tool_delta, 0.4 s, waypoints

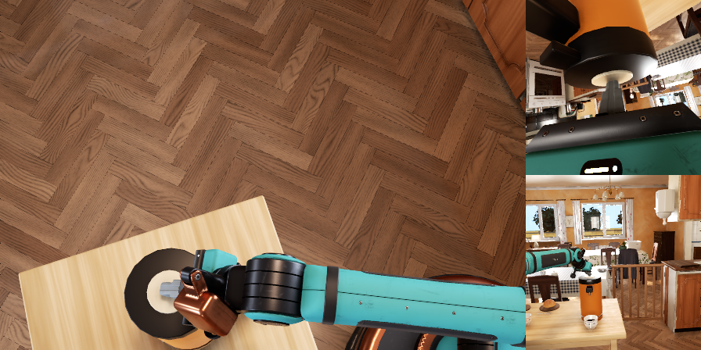R -158 937 157, -74 66 11, -15 0 -99, 0. Camera 2037, -1 94 35, 100 1 0

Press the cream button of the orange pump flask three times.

R484500488500501501500
